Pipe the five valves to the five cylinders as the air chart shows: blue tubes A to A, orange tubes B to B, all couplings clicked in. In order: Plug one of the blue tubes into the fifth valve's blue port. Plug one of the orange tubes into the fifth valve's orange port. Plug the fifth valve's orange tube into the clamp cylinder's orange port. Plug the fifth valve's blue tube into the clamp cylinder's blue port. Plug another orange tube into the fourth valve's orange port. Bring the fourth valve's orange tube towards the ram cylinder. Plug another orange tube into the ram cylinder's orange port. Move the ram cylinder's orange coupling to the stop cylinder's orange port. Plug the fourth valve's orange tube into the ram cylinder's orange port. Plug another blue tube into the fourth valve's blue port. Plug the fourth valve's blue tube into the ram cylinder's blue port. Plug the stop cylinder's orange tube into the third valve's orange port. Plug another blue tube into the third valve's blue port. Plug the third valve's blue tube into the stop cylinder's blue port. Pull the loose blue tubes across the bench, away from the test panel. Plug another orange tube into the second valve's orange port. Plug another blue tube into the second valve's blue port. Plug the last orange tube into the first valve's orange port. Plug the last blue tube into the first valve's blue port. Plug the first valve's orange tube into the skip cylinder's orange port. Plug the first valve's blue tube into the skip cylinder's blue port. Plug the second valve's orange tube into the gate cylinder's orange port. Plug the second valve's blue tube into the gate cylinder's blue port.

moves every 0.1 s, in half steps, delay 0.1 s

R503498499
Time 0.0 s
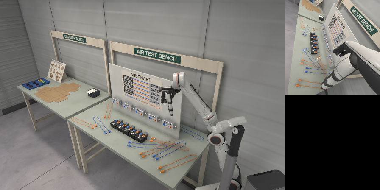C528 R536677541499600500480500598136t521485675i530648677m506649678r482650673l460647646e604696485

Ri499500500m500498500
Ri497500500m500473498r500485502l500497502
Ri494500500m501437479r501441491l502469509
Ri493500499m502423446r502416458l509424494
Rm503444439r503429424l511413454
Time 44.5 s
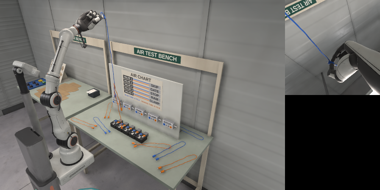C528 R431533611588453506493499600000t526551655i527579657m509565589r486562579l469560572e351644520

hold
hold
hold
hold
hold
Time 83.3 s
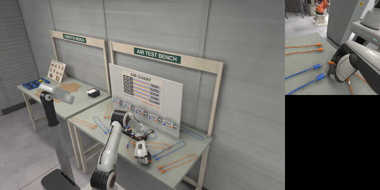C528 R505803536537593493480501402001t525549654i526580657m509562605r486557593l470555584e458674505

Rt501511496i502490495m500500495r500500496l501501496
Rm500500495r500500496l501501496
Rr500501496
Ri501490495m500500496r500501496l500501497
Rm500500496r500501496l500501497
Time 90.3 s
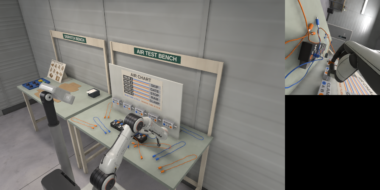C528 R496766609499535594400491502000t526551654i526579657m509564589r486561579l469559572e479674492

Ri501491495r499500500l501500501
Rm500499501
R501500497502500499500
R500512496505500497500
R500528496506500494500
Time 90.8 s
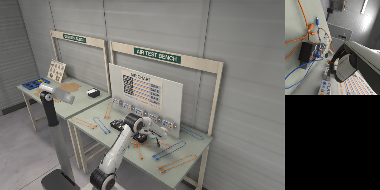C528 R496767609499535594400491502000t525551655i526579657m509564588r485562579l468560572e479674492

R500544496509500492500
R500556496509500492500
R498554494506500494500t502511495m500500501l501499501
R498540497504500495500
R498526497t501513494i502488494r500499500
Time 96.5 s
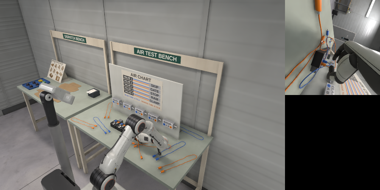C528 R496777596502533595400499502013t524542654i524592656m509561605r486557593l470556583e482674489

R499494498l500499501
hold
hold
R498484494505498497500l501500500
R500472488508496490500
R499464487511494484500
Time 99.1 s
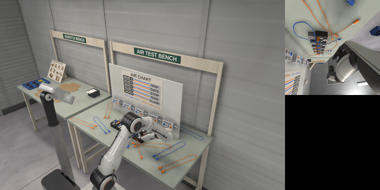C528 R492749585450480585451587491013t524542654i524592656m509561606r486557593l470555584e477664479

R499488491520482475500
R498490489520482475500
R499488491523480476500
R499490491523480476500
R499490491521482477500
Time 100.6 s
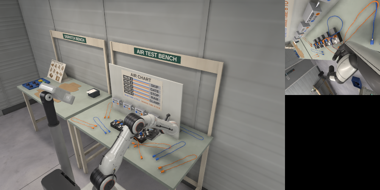C528 R489744576405494530506592539013t524542654i524592656m509561606r486557593l470555584e480667481

R499498491522476479500
R497498492520476480500
R497498492520476480500
R497496492521476481500
R497496492521476481500
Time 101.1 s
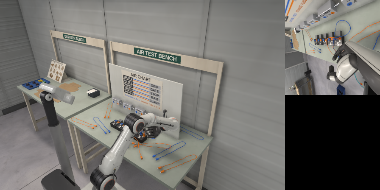C528 R489745574401508510512582556013t524542654i524592656m509561606r486557593l470555584e480668483

R497498492521474481500
R497500492520474483500
R497500492520474483500
R497500492520474483500
R497500492520474483500
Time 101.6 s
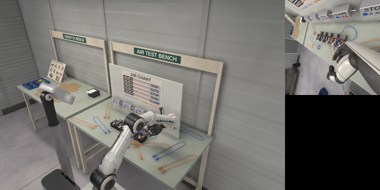C528 R488746571404525490510567573013t524542654i524592656m509561606r486557593l470555584e480669485

R497502492518474484500
R497502492518472484500
R496504493519470485500
R496504493519470485500
R495504492517472486500
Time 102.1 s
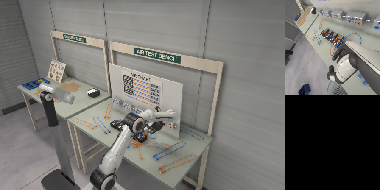C528 R488748568416546471497550587013t524542654i524592656m509561606r486557593l470555584e478670487

R496504491517470486500
R496506491517470486500
R496508493517468486500
R495508492517468489500
R496508491515470490500
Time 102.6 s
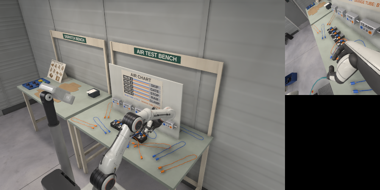C528 R488751566434562458477537590013t524542654i524592656m509561606r486557593l470555584e477670489

R496510491515468490500
R496508493515470490500
R497506495508480495500
hold
hold
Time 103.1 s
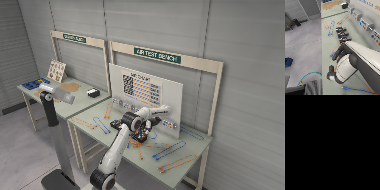C528 R488754564451573452457528586013t524542654i524592656m509561606r486557593l470555584e475671491

hold
R497506495508486497500
R495512492513472494500
R493514490515466493500
R496516491515466493500
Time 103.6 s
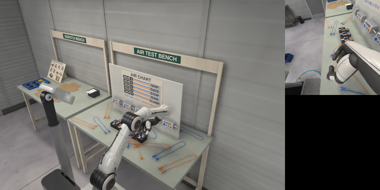C528 R488755563456575451451526583013t524542654i524592656m509561606r486557593l470555584e475671492

R496518491513466494500
R495520492511464495500
R495520492512464497500
R496522491511466498500
R495522489511466498500
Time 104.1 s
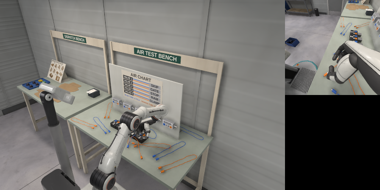C528 R488762561479584450425519564013t524542654i524592656m509561606r486557593l470555584e473672495

R493524490510464501500
R496526491510464501500
R496530491508464502500
R493532490509464503500
R496532491508466505500
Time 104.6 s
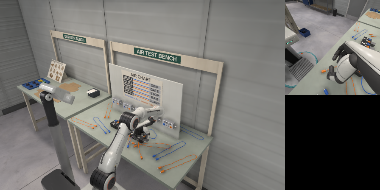C528 R488770559495589455408514537013t524542654i524592656m509561606r486557593l470555584e471675499

R498536489506466506500
R496540491506464506500
R495546489507464507500
R495550489505466508500
R496552491503470508500
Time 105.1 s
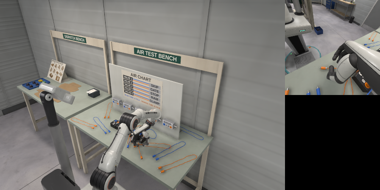C528 R488781558505592462400507505013t524542654i524592656m509561606r486557593l470555584e470680504

R498550494500476507500
R500546496500484507500
R500536496499492506500
R500524496
R501512497
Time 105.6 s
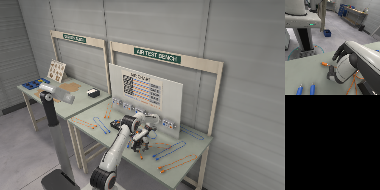C528 R487794557505593464401500485013t524542654i524592656m509561606r486557593l470555584e472689510

hold
R499498498500500500500
hold
hold
R503500482500496500500
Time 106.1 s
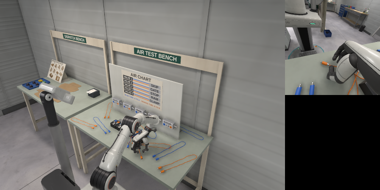C528 R487796557505593463401500485013t524542654i524592656m509561606r486557593l470555584e472690510

R504504466500494500500
R505510463502494499500
R504516469
R503522479500498500500
R501524487
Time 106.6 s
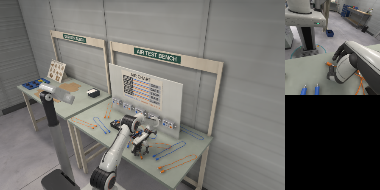C528 R488798550507593464402500481013t524542654i524592656m509561606r486557593l470555584e472686508

R500520493
R500514496
R501506497
R502502499
hold
Rt500499501i500500501
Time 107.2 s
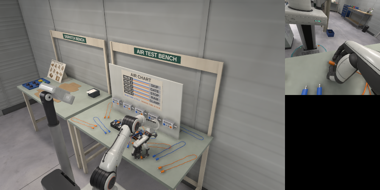C528 R488803549507593464402500481012t525543654i525592656m509561606r486557593l470555584e473688509

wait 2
R501502497t499504501i500496501
hold
Ri500495500
Rt500503500i501495500
Ri501495500
Ri501495500
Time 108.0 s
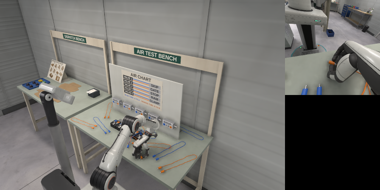C528 R488803549507593464402500481006t525546654i525586656m509561606r486557593l470555584e473688509

Rt499502500i500496500
Rt499503500i500496500
Rt499499500i499500500
Rt500502499i500497498m500500498r500501499l500500499
Rt500506497i501493496m500499495r500500496l501500496
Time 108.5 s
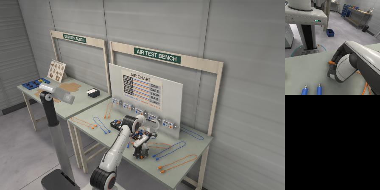C528 R488803549507593464402500481001t525549654i526581656m509561606r486557593l470555584e473688509

Rt501510496i502490495
Ri502492496m500500495r500500496l501501496
Rt501510497i502491496m500500495r500500496l501501496
Rr500501496
Rm500500496r500501496l500501497
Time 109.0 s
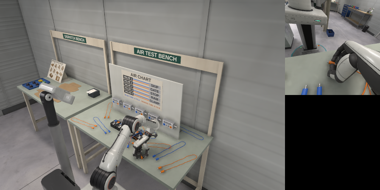C528 R488803549507593464402500481000t525550653i527579655m509561599r486557588l470556579e473688509

Rm500500496r500501496l500501497
hold
Rm500501496r500501496l500501497
hold
hold
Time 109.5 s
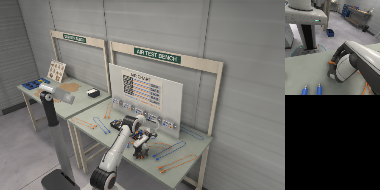C528 R488803549507593464402500481000t525550653i527579656m509561593r486558583l470558575e473688509

R498494497t501515493i502486492m500502498r499502499l500501499
R498488497t502519491i503482490
R501478497t502518492i503483491r499502499
R501472497t502514495i502487494m500501498r500502498l500501499
R501462497t501509497i501491496m500501498l500501498
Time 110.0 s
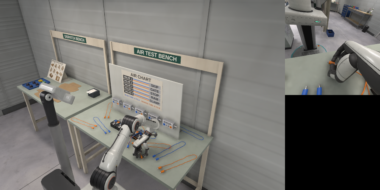C528 R488801549507593464402500481000t524551653i527579656m509564589r486560580l469559573e472687508

R499458498l500500499
R500460500t502509496
R501470497t502511495i502489494m500499501
R501480497
R501490497t502509496i502491495
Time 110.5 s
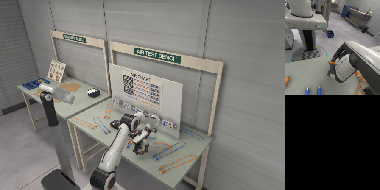C528 R488792549507593464402500481000t524550654i526579656m509565587r486561579l468560571e471682505

hold
Rl501500501
hold
hold
R500486500502498496500
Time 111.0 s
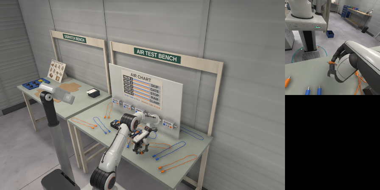C528 R488790549507593464402500481000t525550654i526579656m509564588r486561579l469560572e471682505

R499474503503494491500
R500470507505488485500t502510496i502490495r499500500
R502472511506482480500
R503474515508480476500
R504476517507478474500t502512495i502488494
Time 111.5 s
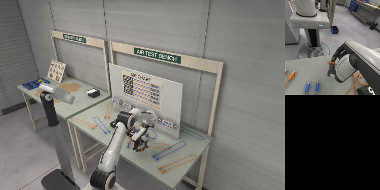C528 R490784551523592469405514471000t525550654i527579656m509564588r485561579l468560572e466676504

R504478517506476472500t502510496i501490495
R504482517506476472500t502509496i501491495
R504482517507476474500
R504482517507476474500
R505482518509476473500t502511495i502489494
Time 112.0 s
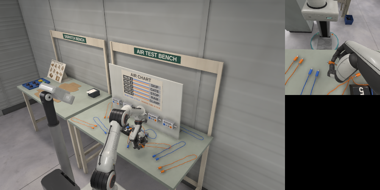C528 R492780557548585481418536455000t525550654i527579657m509564588r485561579l468560572e455670501

R505484518509476473500t502513494i502487493
R505484518510474475500t502515493i502485492
R503486519509474477500t502517491i502484490
R504486517509474477500t503519490i503482489
R505484518511472476500t503520490i504481489
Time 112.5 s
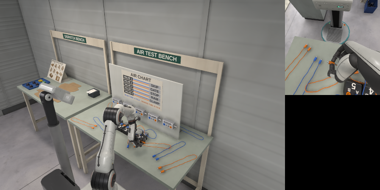C528 R495775564571570503445559441000t525551654i526579656m509564588r485561579l468560572e447664498

R505484518512472478500t503521490
R506484520513472480500
R505486518511472481500
R505486518512470482500
R506486520515470483500
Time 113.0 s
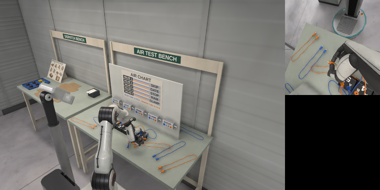C528 R497771572579553530474574438000t525551654i526579656m509564588r485561579l468560572e441659492

R506484520515470486500
R506484520515468486500
R506484520516468487500
R506486520516470492500
R509484521517468494500
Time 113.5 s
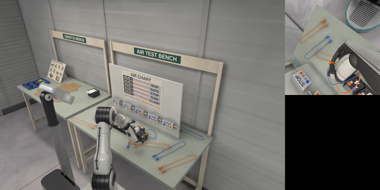C528 R498766580573536558502584446000t525551654i526579656m509564588r485561579l468560572e439654484

R510482522517468496500
R507484522516468499500
R508484523517468501500
R510484522517468504500
R511482524514466507500
